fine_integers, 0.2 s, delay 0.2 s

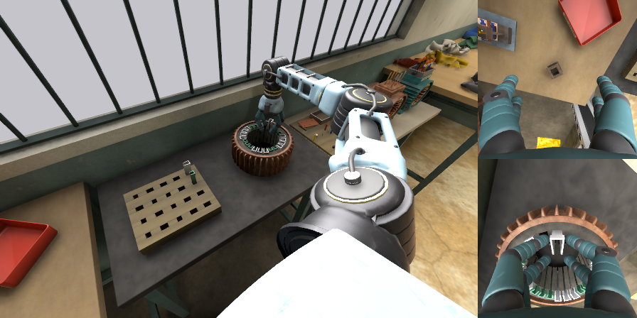R 431 -610 117, -1 0 -100, -97 -25 1, 23, tips 18 -19 131, 19 20 131, -19 18 131, -19 -19 131. L 511 294 287, 0 0 -100, 0 -100 0, 112, tips 19 66 131, 19 -66 131, -19 -66 131, -19 66 131. Base. Head -49 46. Camera 106 -61 592, 45 -52 -72, -75 -66 0
43098,-61038,11658,24762,-19264,-126,2287,1831,-1927,13084,1857,1980,13065,-1857,1836,13105,-1857,-1861,13080,51053,29407,28731,31415,10,-28,11170,1857,6611,13104,1857,-6607,13104,-1857,-6607,13105,-1857,6615,13101,0,0,0,-8533,8075

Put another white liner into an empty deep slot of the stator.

44006,-61329,15228,25069,-19492,389,2256,1831,-1998,13085,1857,1914,13079,-1857,1871,13095,-1857,-1863,13088,51079,29380,28709,31409,8,-16,11170,1857,6611,13104,1857,-6607,13105,-1857,-6607,13105,-1857,6615,13101,-5,1,-3,-8505,8073
